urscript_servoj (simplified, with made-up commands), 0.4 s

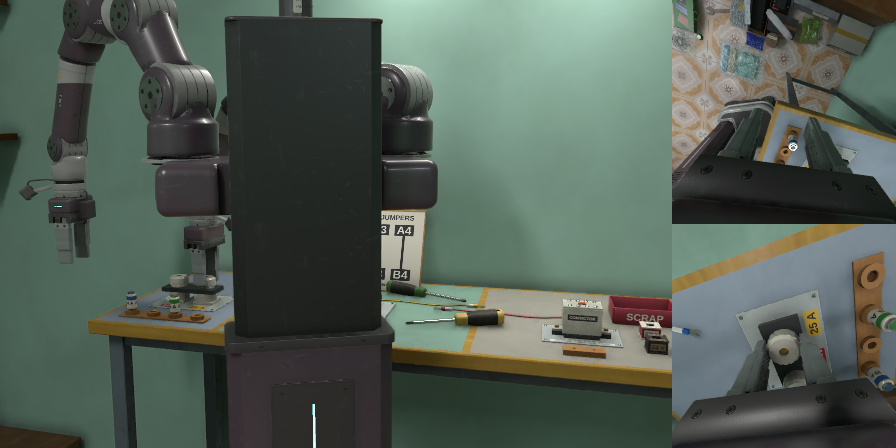R joints -45 68 22 53 0 37 -13, 412 166 61, 0 0 -100, -85 53 0, 40. L joints 41 32 40 89 -1 19 -149, 341 432 138, 0 0 -100, 95 -32 0, 55. Torso joints 833. Base. Camera -1146 122 416, 98 -16 -15, -16 -99 -1
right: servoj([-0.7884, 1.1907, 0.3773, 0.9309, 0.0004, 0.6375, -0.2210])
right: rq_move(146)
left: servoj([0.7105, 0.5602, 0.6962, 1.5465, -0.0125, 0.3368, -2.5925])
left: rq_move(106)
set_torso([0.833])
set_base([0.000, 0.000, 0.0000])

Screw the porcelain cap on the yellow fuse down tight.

right: servoj([-0.7888, 1.1849, 0.3828, 0.9371, 0.0028, 0.6259, 0.6544])
right: rq_move(173)
left: servoj([0.7111, 0.5591, 0.6967, 1.5477, -0.0119, 0.3359, -2.5937])
set_base([0.000, 0.000, 0.0001])
